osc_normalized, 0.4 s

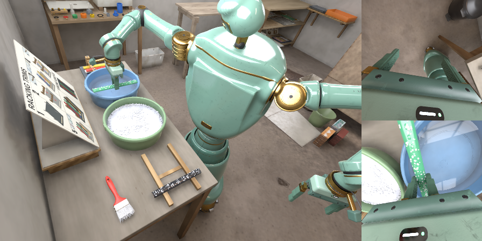R 309 -460 905, 0 1 -100, -36 -93 -1, 23. L 300 470 936, 1 0 -100, 34 -94 0, 110. Base. Camera 818 209 1520, -63 -33 -70, -59 79 15

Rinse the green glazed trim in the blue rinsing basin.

[-0.185, -0.290, -0.260, 0.000, 0.000, 0.000, 1.00, 0.000, 0.000, 0.000, 0.000, 0.000, 0.000, -1.00, 0.000, 0.000, 0.000]
